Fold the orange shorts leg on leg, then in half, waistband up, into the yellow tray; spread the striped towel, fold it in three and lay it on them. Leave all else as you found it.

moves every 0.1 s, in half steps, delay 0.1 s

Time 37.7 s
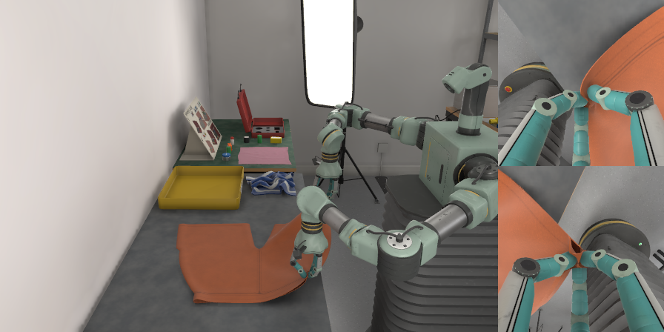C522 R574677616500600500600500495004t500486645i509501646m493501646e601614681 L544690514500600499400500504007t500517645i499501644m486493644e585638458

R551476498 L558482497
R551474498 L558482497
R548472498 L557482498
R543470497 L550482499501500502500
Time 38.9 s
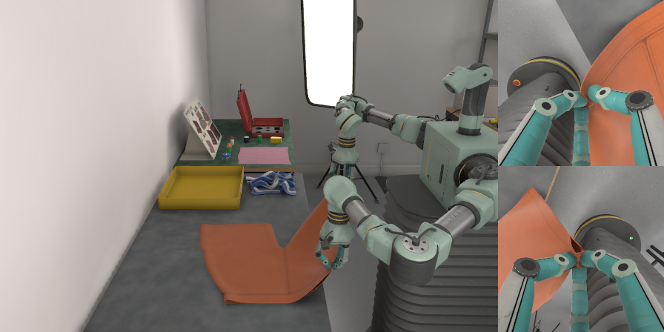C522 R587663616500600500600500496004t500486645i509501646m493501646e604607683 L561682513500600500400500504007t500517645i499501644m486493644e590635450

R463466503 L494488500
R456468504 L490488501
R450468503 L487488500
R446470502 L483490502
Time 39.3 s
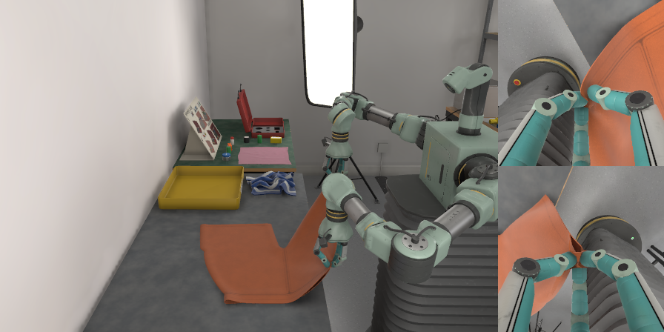C522 R580658616500600500600500496004t500486645i509501646m493501646e604603682 L560681513500600500400500504007t500517645i499501644m486493644e590634451

R443472502 L482490500
R443474502 L479492500
R444476503 L479492500
R447478503 L479494500
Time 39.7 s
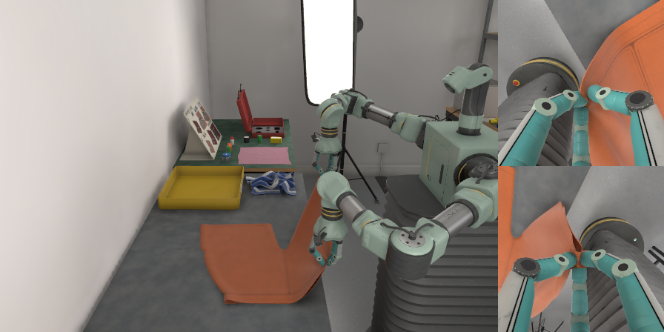C522 R570653616501600500600500496004t500486645i509501646m493501646e602600679 L556679513500600500400500504007t500517645i499501644m486493644e589633452

R452480502 L482494500
R467486502 L487496500
hold
hold
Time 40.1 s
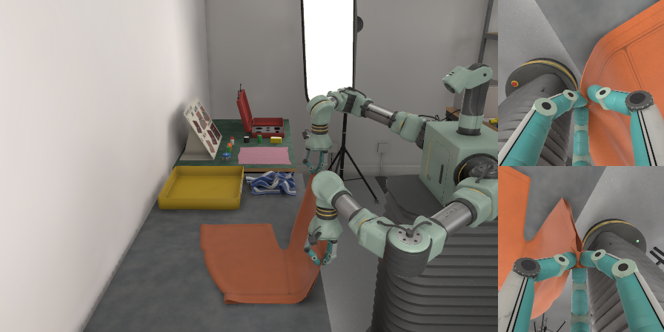C522 R562651617500600500600500496004t500486645i509501646m493501646e599598676 L553679513500600500400500504007t500517645i499501644m486493644e587632453

hold
hold
hold
hold
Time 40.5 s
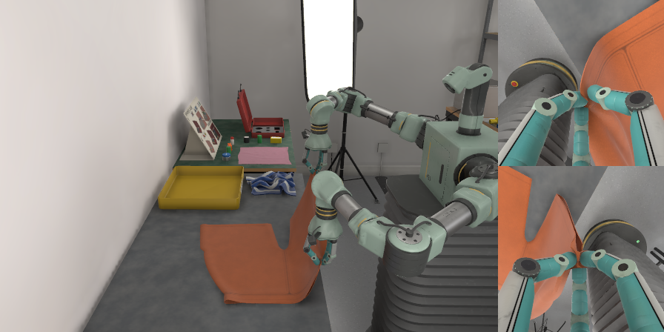C522 R562651617500600500600500496004t500486645i509501646m493501646e599598676 L553679514500600500400500504007t500517645i499501644m486493644e587632453

hold
hold
hold
hold
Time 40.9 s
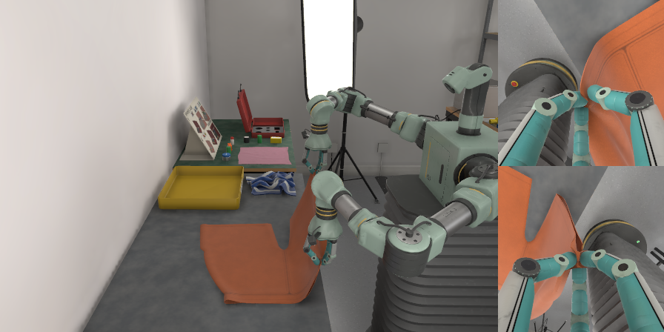C522 R562651617500600500600500496004t500486645i509501646m493501646e599598676 L553679513500600500400500504007t500517645i499501644m486493644e587632453

hold
hold
hold
hold
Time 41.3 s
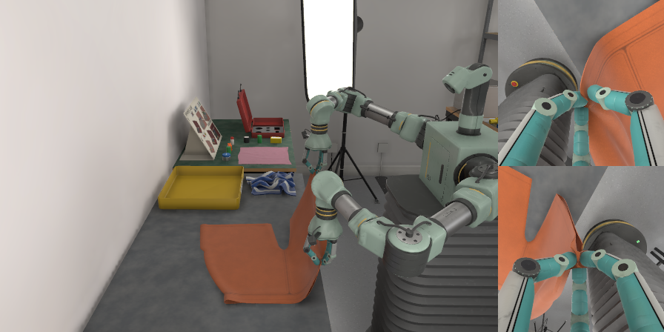C522 R562651617500600500600500496004t500486645i509501646m493501646e599598676 L553679513500600500400500504007t500517645i499501644m486493644e587632453

hold
hold
B501500500
B506500500
B516500500
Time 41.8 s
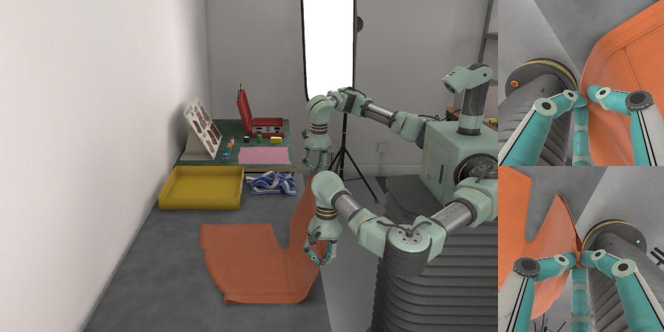C522 R562651617500600500600500496004t500486645i509501646m493501646e599598676 L552679513500600500400500504007t500517645i499501644m486493644e587632453

B527500500
B537500500
B544500500
B549500500
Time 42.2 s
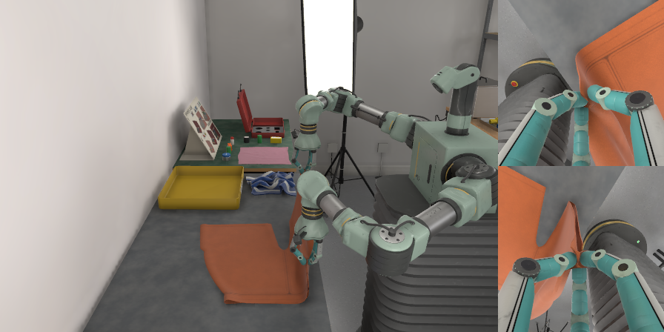C522 R550651617500600500600500496004t500486645i509501646m493501646e589598676 L540679514500600500400500504007t500517645i499501644m486493644e577632454

B551500500
B551500500
B548500500
B542500500
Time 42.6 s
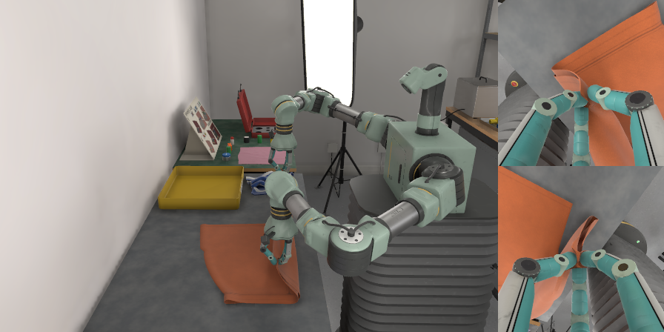C522 R528651618500600500600500496004t500486645i509501646m493501646e568598677 L519679515500600500400500504007t500517645i499501644m486493644e557632455

B534500500
B525500500
B514500500
hold
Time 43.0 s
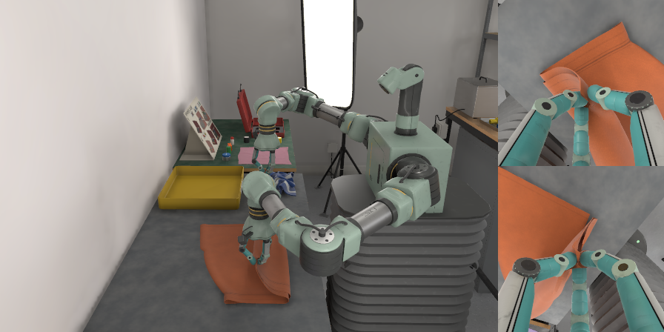C522 R515651619500600500600500496004t500486645i509501646m493501646e554598678 L506679516500600500400500504007t500517645i499501644m486493644e542632455

hold
hold
hold
hold
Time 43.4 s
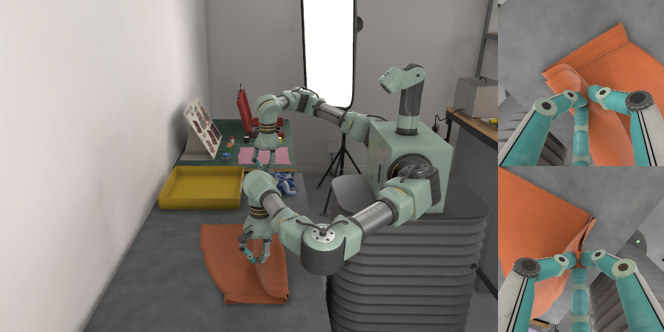C522 R516650619500600500600500496004t500486645i509501646m493501646e553598678 L506679515499600500400499504007t500517645i499501644m486493644e541632455

hold
hold
hold
hold
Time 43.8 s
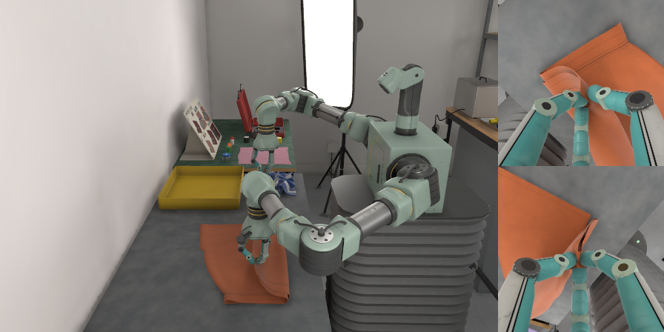C522 R515651619500600500600500496004t500486645i509501646m493501646e552598678 L506679516500600500400500504007t500517645i499501644m486493644e541632455

hold
hold
hold
hold
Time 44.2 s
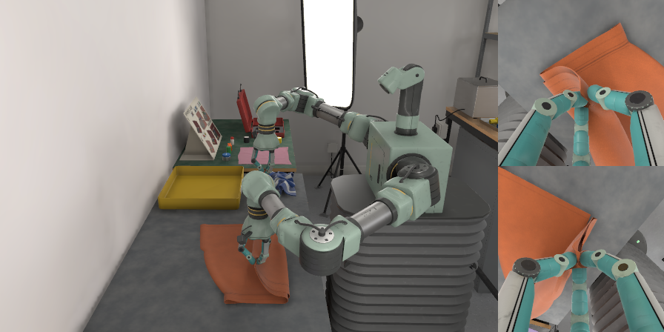C522 R515651619500600500600500496004t500486645i509501646m493501646e553598678 L506679516500600500400500504007t500517645i499501644m486493644e541632455

hold
hold
hold
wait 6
R490502501 L498500501
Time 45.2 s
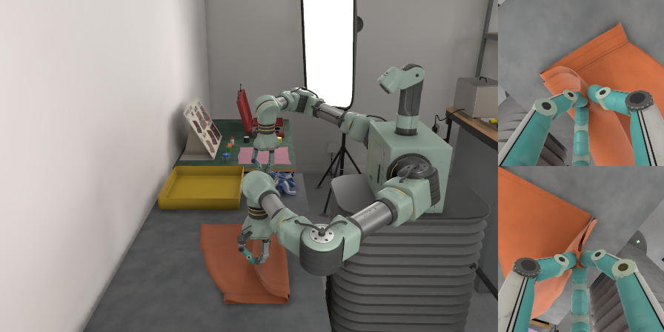C522 R515651619500600500600500496004t500486645i509501646m493501646e553598678 L506679516500600500400500504007t500517645i499501644m486493644e541632455

R479506500 L496504501500500497500
R466510500 L492506499500500494500
R460514500 L489508499500500494500
R457516500 L489508499500500494500
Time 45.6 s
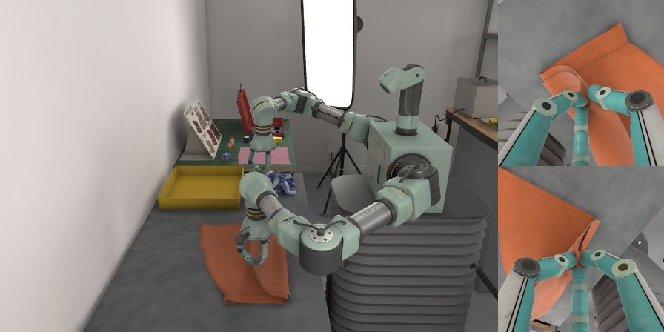C522 R511652619500600500600500496004t500486645i509501646m493501646e551598677 L505680516502600500400502504007t500517645i499501644m486493644e540632456

R455518500 L487508500498500494500
R452520499500500503500 L487510500499500493500
R448524500 L487512500499500493500
R446528502 L487514500499500493500
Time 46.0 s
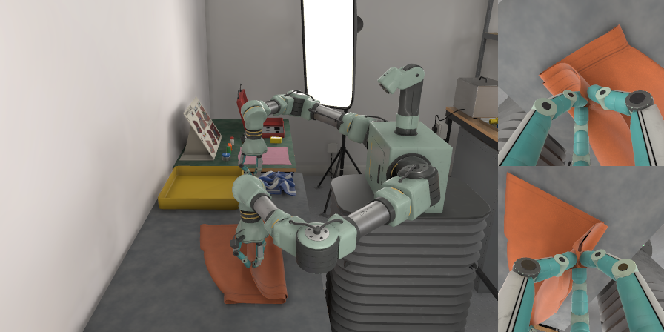C522 R503656619500600500600500496004t500486645i509501646m493501646e548600673 L502682516506600500400506504007t500517645i499501644m486493644e539632458

R445530500 L484514500499500493500
R445532500 L484516500499500493500
R445536500500500503500 L483516502501500492500
R445538500 L484518500499500490500
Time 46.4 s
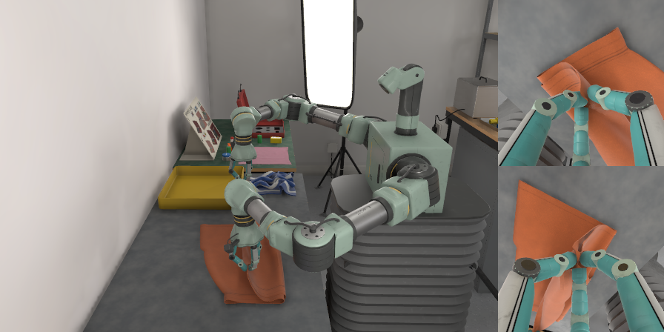C522 R493662619500600500600500496004t500486645i509501646m493501646e544603669 L500685516510599499401511504007t500517645i499501644m486492644e537633461

R445540500 L482518500499500490500
R446542499500500503500 L483520502499502490500
R449544499 L484520500499500490500
R452546499 L484522500499500490500
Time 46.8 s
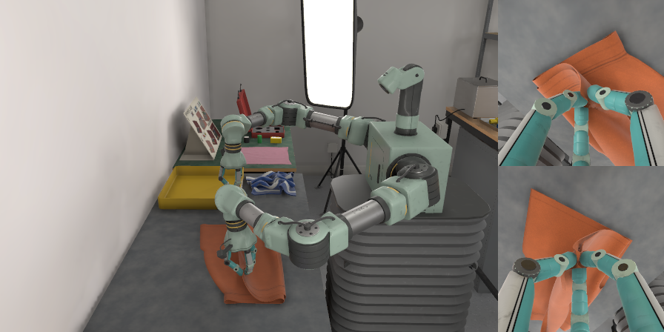C522 R483669619499600500600501496004t500486645i509501646m493501646e540607664 L496689516517599499402517504007t500517645i499500644m486492644e535634464

R453548501501500504500 L484520500499500490500
R455550500 L484522500499500490500
R457552500500500506500 L484522500499500490500
R459552498 L486522499499500490500
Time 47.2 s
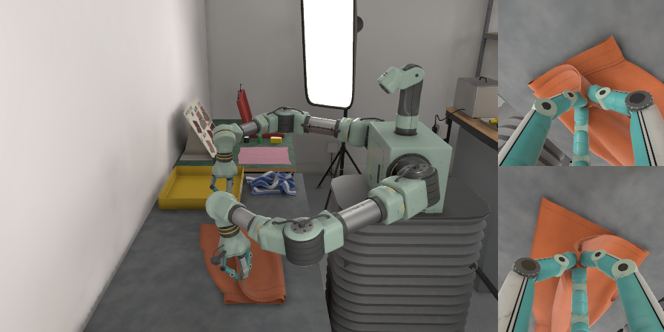C522 R475678619498600500600503496004t500486645i509501646m493501646e536613658 L494693516523597499403523504007t500517645i499500644m486492644e533634469

R462552499500500506500 L487522500499500490500
R465550499 L487520500499500490500
R470552499 L487520500499500490500
R473548499501500504500 L489518499501500492500
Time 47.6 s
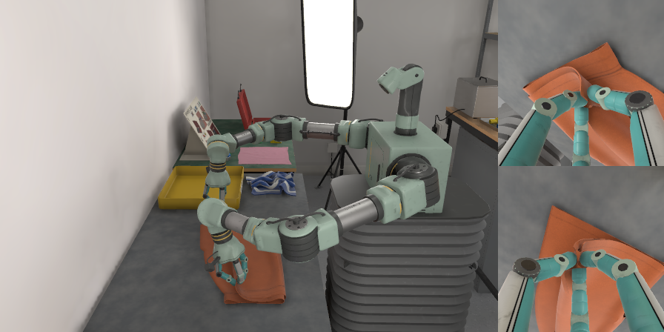C522 R468687618495600500600504496004t500486645i509501646m493501646e533619652 L491697516529596499405529504007t500517645i499500644m486492644e531635474

R476548500 L490518501499500493500
R479544500 L492518499499500493500
R480540499500500503500 L493516501499500493500
R483536499 L494514500
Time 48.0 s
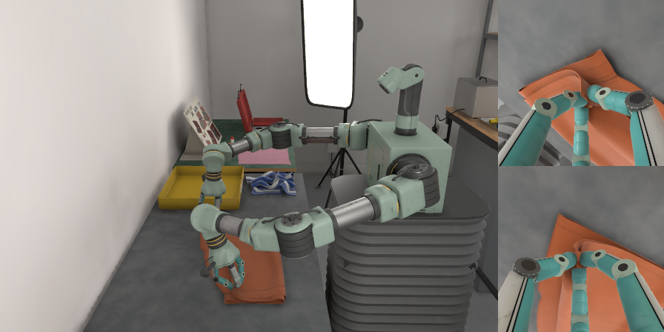C522 R463696618494600500600506496004t500486645i509501646m493501646e531625646 L489701516534594499406534504007t500517645i499500644m486492644e529636479

R486532499500500503500 L496512501499500496500
R494520500
L500502500
hold
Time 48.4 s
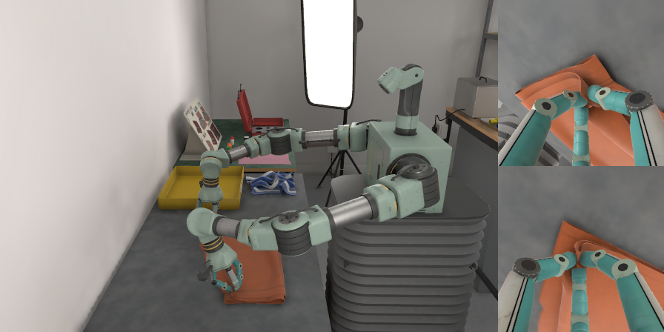C522 R460701618494600500600506496004t500486645i509501646m493501646e530629641 L488703516537593498407537504007t500517645i499500644m486492644e528637483

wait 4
R504496502 L504498502
hold
hold
hold
R504498502i470487478m528487477 L504498499502500499500t500481490i477513480
Rt500511493i481493487m518493486 Lt500489494i488507489m516508491
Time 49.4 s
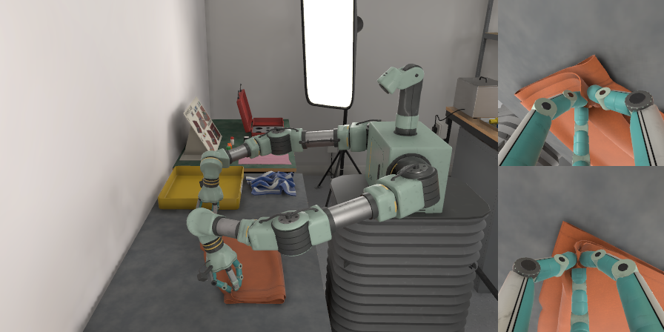C522 R460701618493600500600507496004t500486645i509501646m493501646e530629642 L488703516537593498407537504007t500517645i499500644m486492644e528637483

Rt500495499i502505497m496505497 Lt500504499i511494500m499499499
Rt500483501i518514500m480514500 Lt500515501i527484502m487492502
Rt500480502i521515502m478515501 Lt500516502i528484503m484491503
R504498499i518512502m481512502 Lt500512502i522487502
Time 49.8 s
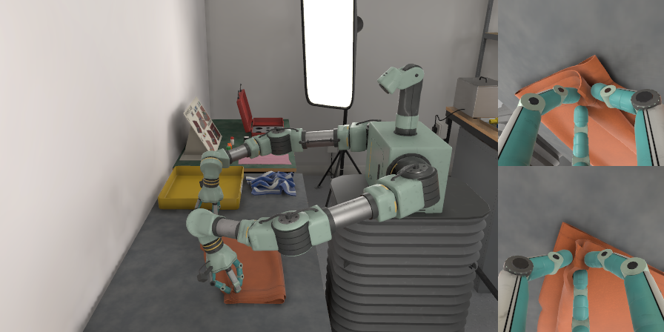C522 R460701618493600500600507496026t500475645i517509645m483509645e531629642 L488703516537593499407537504028t500526645i515492645m480489645e528637483

Rt500495501i508505501m492505501 Lt500504501i509494501m494497501
Ri502501500 Li503498500
Rt500501500
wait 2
R506498500
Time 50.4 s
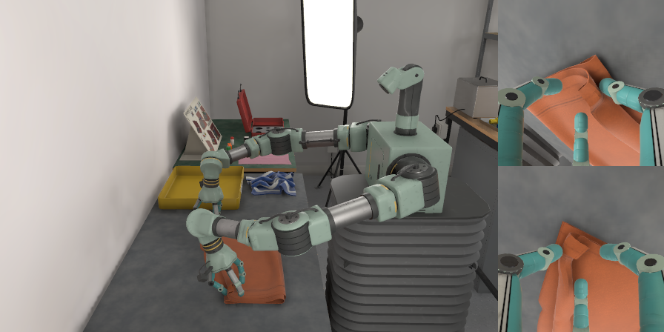C522 R460702618493600500600507496051t500467647i529517646m471517647e531629642 L488703516537593499407537504051t500533647i529483646m471484647e528637483

hold
R506498500
hold
R504498499 L503498500
R506498500
R506500500
hold
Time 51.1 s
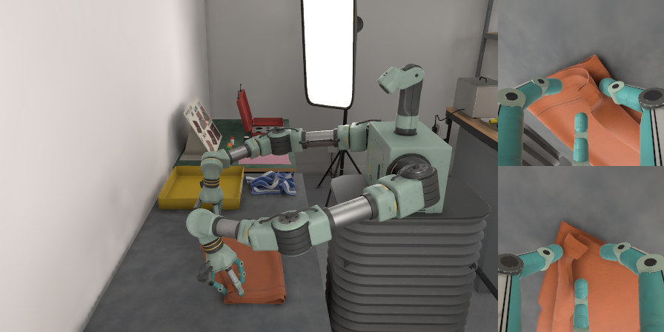C522 R461702618493600500600507496051t500467646i529517646m471517647e531629642 L488703516537593499407537504051t500533647i529483646m471484647e528637483

hold
R504498499
L503498500
R506498498
hold
R506498500
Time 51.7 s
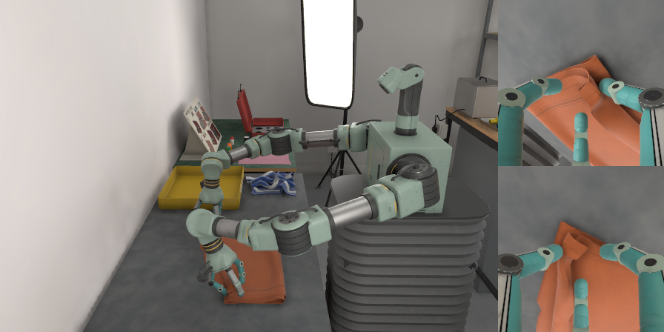C522 R461702618493600500600507496051t500467646i529517646m471517647e531629642 L488703516537593499407537504051t500533647i529483646m471484647e528637483

hold
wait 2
R498496501500500503500 L498496501498500504500
R493496501500500506500 L496494501499500508500
R487496500501500510500 L490492501499500514500
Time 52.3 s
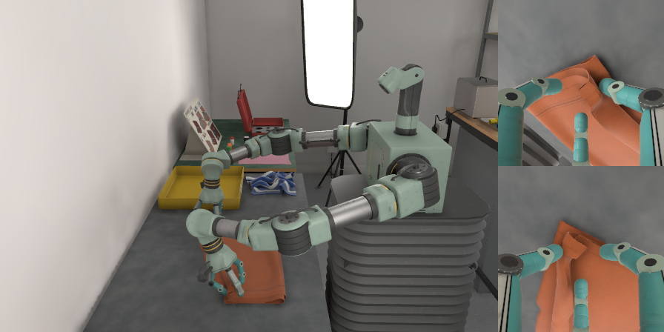C522 R461702618493600500600507496051t500467646i529517646m471517647e531630643 L488704516537593499407537504051t500533647i529483646m471484647e528637483

R484498500501502510500 L487492500502502517500
R482498500502502511500 L484492500500502518500
R479498500500502513500 L482494500501500520500
R477496498502500514500 L477494501500500518500
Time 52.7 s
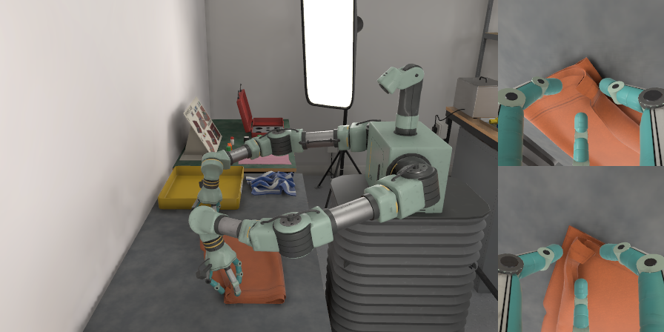C522 R458702618488599501599512495051t500467646i529517646m471517647e531630642 L485703516529596498404529505051t500533647i529483646m471484647e529637481

R476496500502500514500 L476496502502500517500
R476496500502500514500 L474496501502500517500
R477498501500500513500 L476498502502500517500
R479498500500500513500 L477498501500500516500
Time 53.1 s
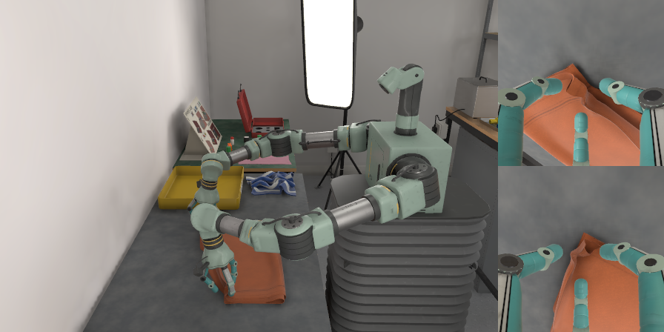C522 R453702618480598502598520495051t500467646i529517646m471517647e531631641 L480703517518598499402518505051t500533647i529483646m471484647e529638479

R480496501499500511500 L477500501499500514500
R483496499499500511500 L480500501500500513500
R487496500499500508500 L483502502501500510500
L490500501501500507500
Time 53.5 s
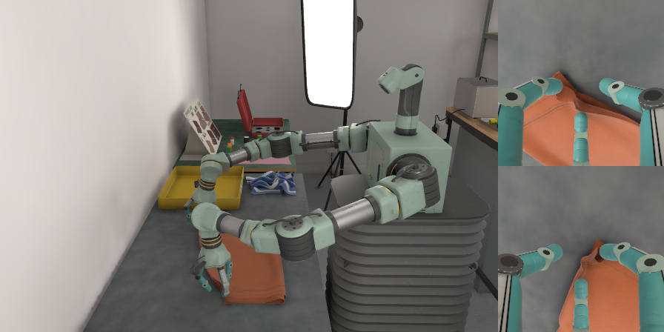C522 R449702618473596501596527495051t500467646i529517646m471517647e531632640 L476703517510599499401510505051t500533647i529483646m471484647e529638479

R498496501
hold
hold
hold
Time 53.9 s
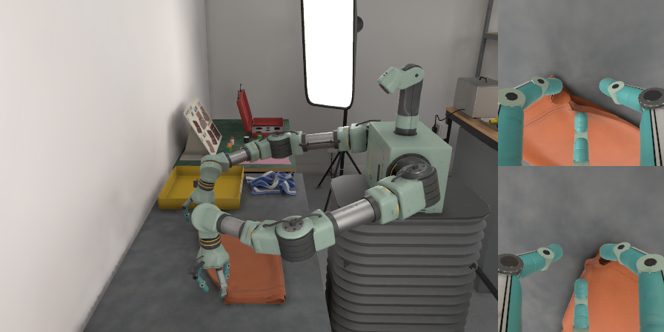C522 R447702618471596501596529495051t500467646i529517646m471517647e530632640 L474703517507600499400507505051t500533647i529483646m471484647e529639479

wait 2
R506490498 L504490502500500503500
R506482498 L507484502500500506500
R507474496501500502500 L507478502501500507500
R509472498 L508476503502500509500
R510472496 L511476504502500509500
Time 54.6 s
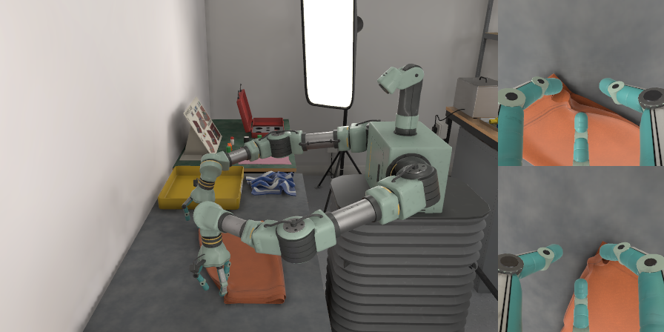C522 R447701618471596501596529495051t500467646i529517646m471517647e530631641 L474702517505600499400505505051t500533647i529483646m471484647e530638477

R511474498500498500500 L514478504501500510500e507508486
R513478497 L514480504501500510500e508508485
R513480497 L515484505501498510500
R515486495 L517488504501498510500
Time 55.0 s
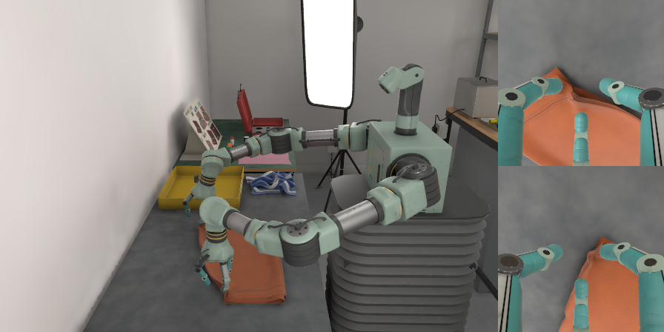C522 R449697617471596502596529496051t500467646i529517646m471517647e531628643 L476698518499600500400499505051t500533647i529483646m471484647e532639473

R516490494 L524492506501500510500
R523496493 L528496505499500508500
R528498492 L534498505499500508500
R532500491 L538498507501500507500
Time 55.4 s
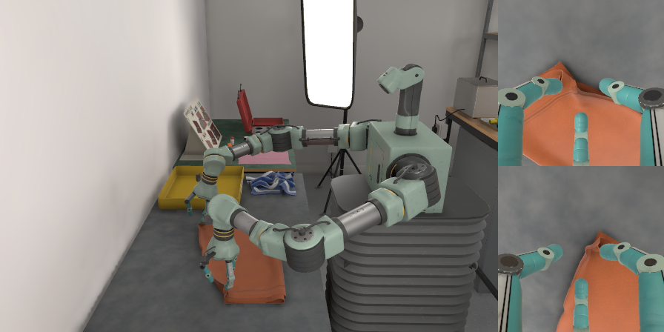C522 R451695616471596502596529496051t500467646i529517646m471517647e531627646 L479697518493600500400493504051t500533647i529483646m471484647e534640469

R533502492 L542500506501500507500
R533504492 L539500506501500507500
R530506495 L534502502501500507500
R524514498 L525508502
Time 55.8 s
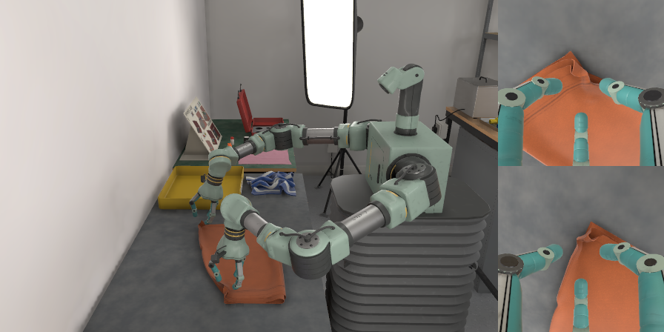C522 R456696615470596502595530496051t500467646i529517646m471517647e533627650 L485697519489599500401489504051t500533647i529483646m471484647e537641465

R518524500 L520518501501500504500
R514534501 L514528501
R510536499 L510532499
R507528499500500503500 L506526500
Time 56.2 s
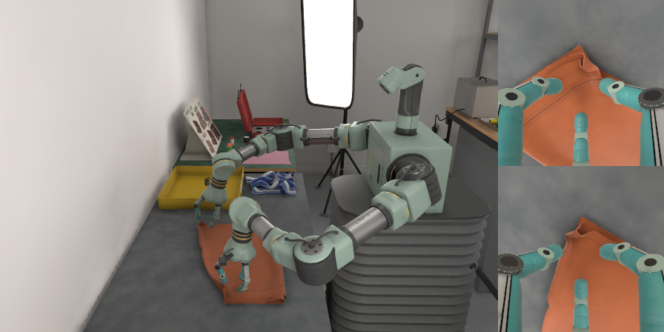C522 R459700615471596502596529496051t500467646i529517646m471517647e534629652 L488700519486599501401486504051t500533647i529483646m471484647e539644462

R502518499 L502518499
R491508502500500506500 L491506502
R479502503501500507500 L481502503
R466500503499500508500 L469500503
